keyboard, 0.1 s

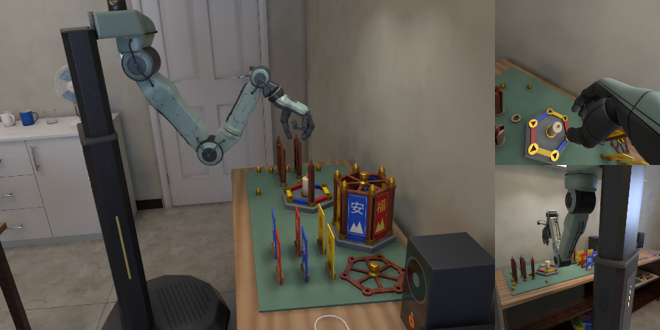R 155 491 1468, 1 100 0, 99 -1 -12, 35, tips 19 29 148, 31 83 150, 8 83 150, -13 48 79. Base. Camera 774, -3 38 92, 100 7 0

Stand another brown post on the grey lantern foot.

> a8 f9 w20 q4
